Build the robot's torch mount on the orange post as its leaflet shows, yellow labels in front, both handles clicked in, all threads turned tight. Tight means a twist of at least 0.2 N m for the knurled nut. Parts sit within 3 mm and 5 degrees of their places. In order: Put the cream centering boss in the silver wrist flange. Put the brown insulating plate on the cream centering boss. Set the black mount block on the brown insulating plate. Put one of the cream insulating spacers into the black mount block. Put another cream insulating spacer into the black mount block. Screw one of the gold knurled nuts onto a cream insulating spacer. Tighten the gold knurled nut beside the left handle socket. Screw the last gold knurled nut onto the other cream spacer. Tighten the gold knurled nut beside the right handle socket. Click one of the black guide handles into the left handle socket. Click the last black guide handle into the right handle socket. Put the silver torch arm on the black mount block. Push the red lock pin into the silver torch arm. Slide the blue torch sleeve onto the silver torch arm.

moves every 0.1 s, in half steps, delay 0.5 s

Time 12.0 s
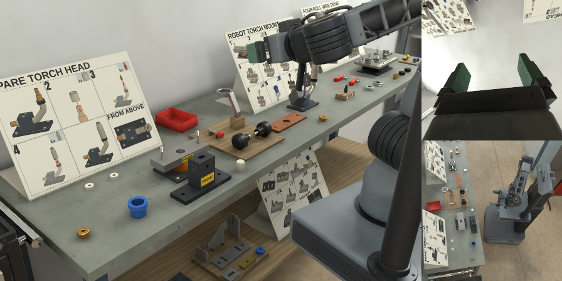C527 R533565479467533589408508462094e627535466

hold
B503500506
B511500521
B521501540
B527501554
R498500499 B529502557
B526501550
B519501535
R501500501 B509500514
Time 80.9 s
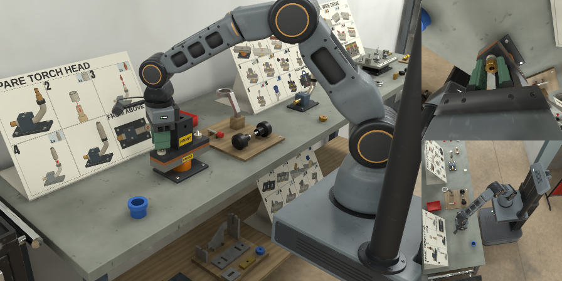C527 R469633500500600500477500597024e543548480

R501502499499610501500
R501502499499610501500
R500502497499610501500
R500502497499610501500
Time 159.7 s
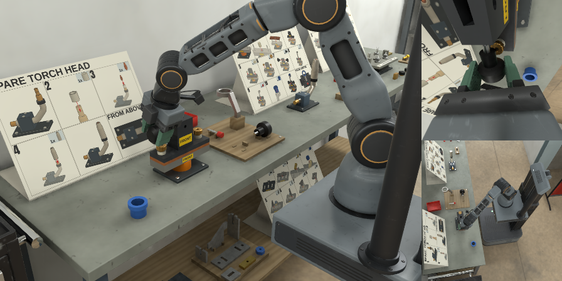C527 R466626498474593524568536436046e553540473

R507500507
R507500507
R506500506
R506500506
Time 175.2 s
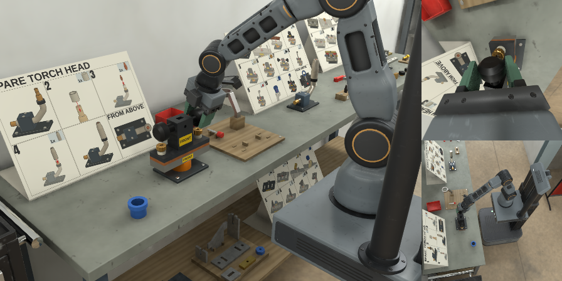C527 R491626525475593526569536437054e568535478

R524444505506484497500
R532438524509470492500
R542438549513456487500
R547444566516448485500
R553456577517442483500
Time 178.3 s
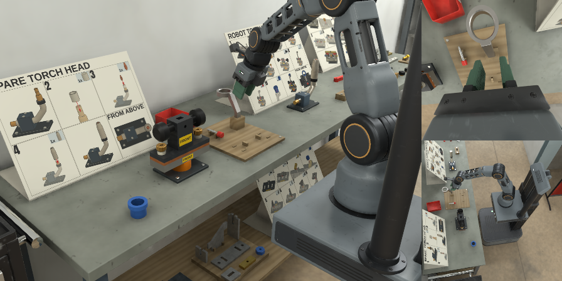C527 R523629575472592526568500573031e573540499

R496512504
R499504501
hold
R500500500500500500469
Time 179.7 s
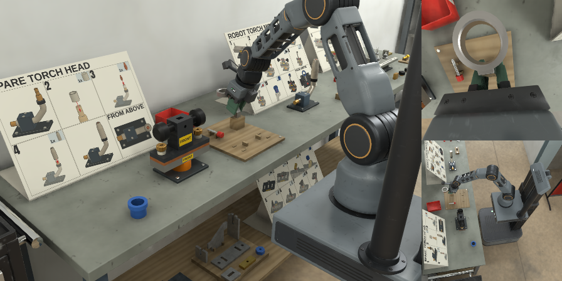C527 R519641579472592526568500573018e568546506

R500454500
R499428499
R494414494
R486404480
R476404464
R467410451
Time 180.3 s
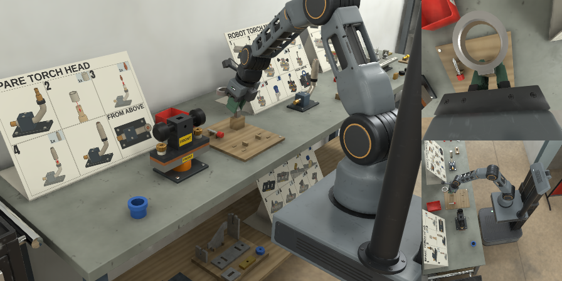C527 R519639579472592526568500573018e568545506

R463416444501500501500
R460424439
R456432432
R449446424
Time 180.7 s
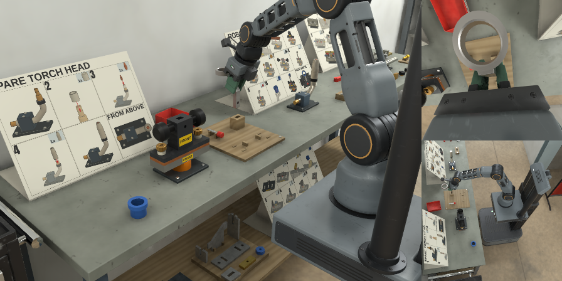C527 R516618574472592527568500573018e572539496

R444460417
R443478413
R442492412500498503500
R440500410
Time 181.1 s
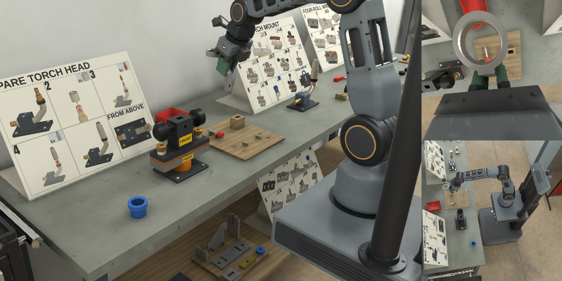C527 R508601561471592527569500573018e575535485

R440500410
R440500410
R442502412
R449510422
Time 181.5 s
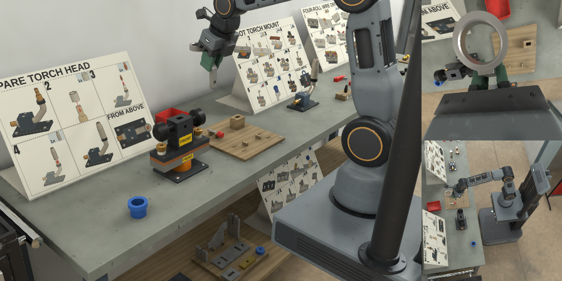C527 R498596545471592528569500573018e576533480

R460520439
R476528464
R490530484
R499518496
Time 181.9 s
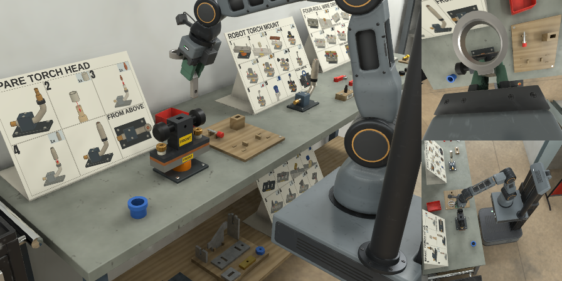C527 R485596526471591528568500573018e574533475

R500506500
hold
hold
hold
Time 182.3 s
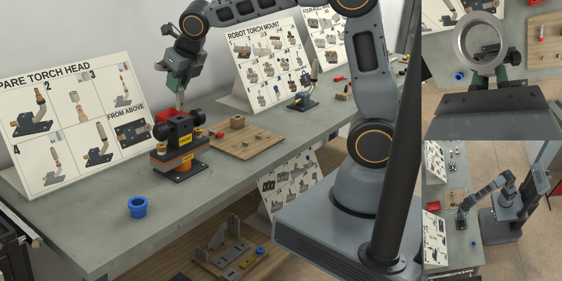C527 R478601515471591528568500573018e570534474

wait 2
R500502500
R500506500501500501500
R500508500
R503508500501500501500
R503508500
R500506500
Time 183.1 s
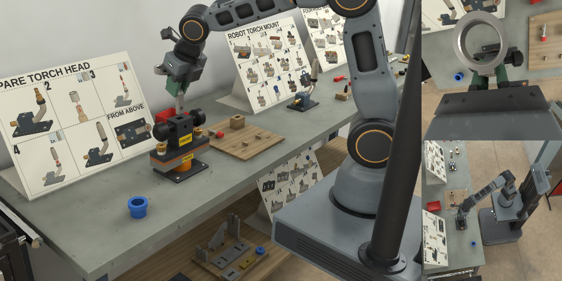C527 R478602515470591527568500573018e569534474

R497506503
R497506503
R499506501
R501508499
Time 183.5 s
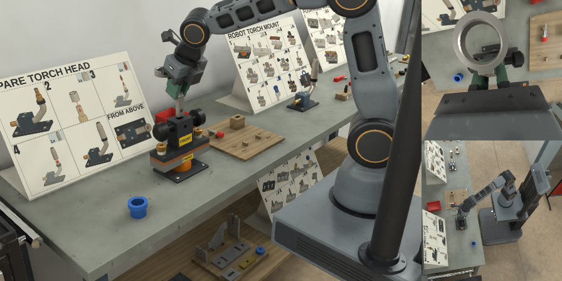C527 R478604515470591528568500573018e569534474

R501508499
R500510500
R500510500
R501510499
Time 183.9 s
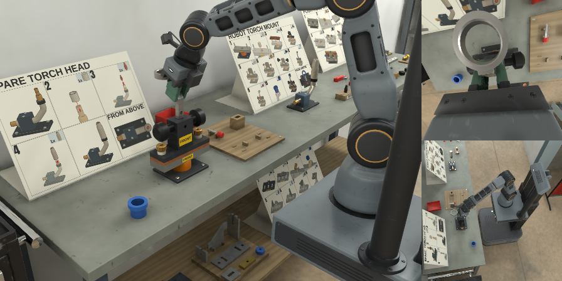C527 R478606515470591528568500573018e569534474

R501510499
R500510500
R500510500
R501510501
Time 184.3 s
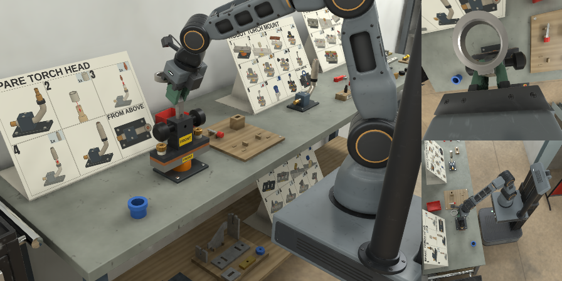C527 R478608515470591528568500573018e568534474

R503512500
R501512499
R501510499
R501510499
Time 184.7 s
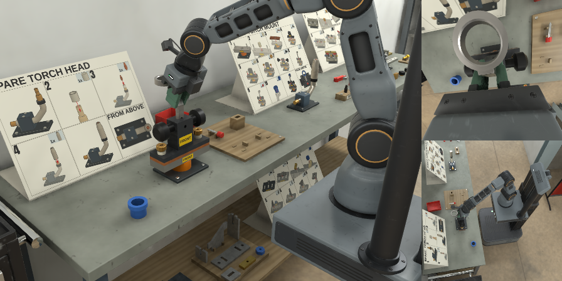C527 R478610515470591528568500573018e567535475

R501510499
R501510499
R501508499
hold
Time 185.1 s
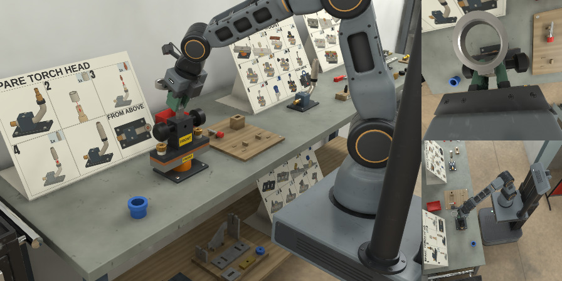C527 R478613515469591529568500573018e567535475

hold
R501504499
R501502499500500500516
hold
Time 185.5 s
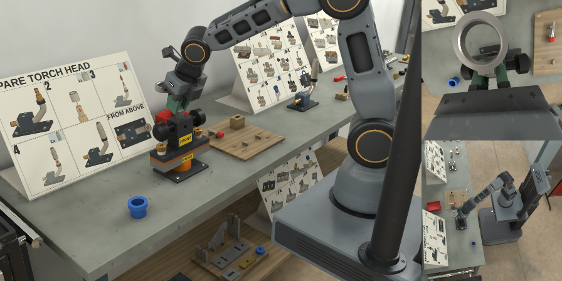C527 R478614515469591529568500573018e566535475

hold
hold
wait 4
R507482493
R517460486500500500496
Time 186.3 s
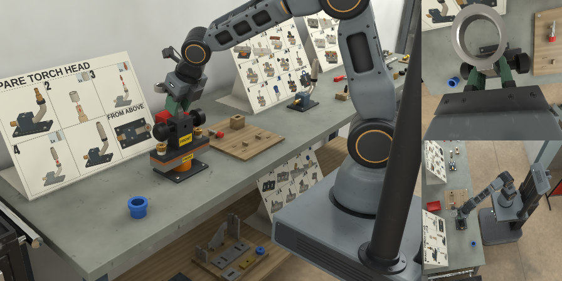C527 R478615515469591529568500573033e566535475

R527438482
R537432486
R551468518499500496500
R564512552497500494500
R567532577494500494500
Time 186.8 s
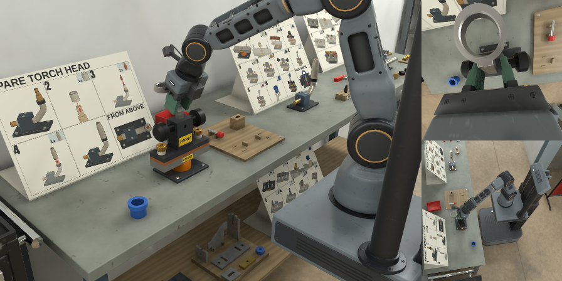C527 R479612514469591529568500573034e567535475

R568528581496500496500
R567524583496500496500
R565526581497500494500
R559546571496502493500
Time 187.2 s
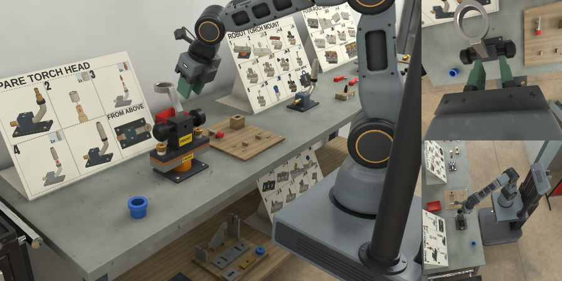C527 R488603515471591528568499573030e577532471

R550570560497502494500
R542588551496500496500
R535592544496500496500
R525588537
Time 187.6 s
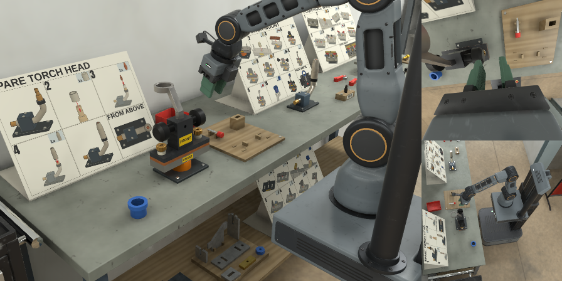C527 R504610534474593524568500574030e580532475

R517578528499500496500
R507560518
R498540513
R497520506
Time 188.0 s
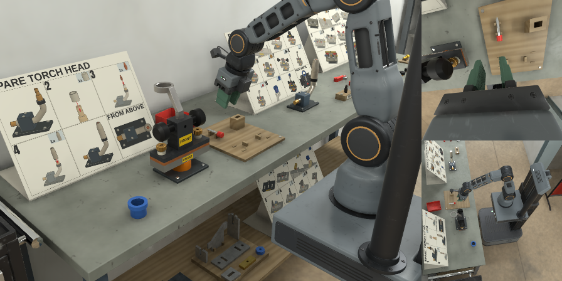C527 R513626546477595521568500573030e574534484

R499506501
hold
hold
hold
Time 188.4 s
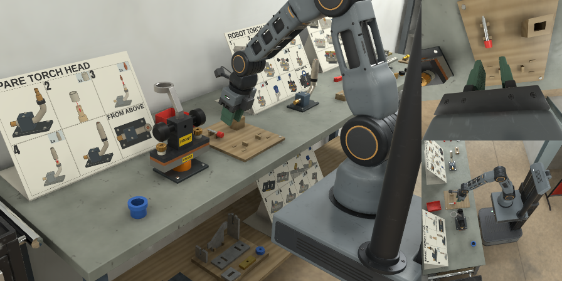C527 R515639550479596520568500573030e570537490

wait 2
R493516498
R486532500497502500500
R483546505
R486552508
R489544508
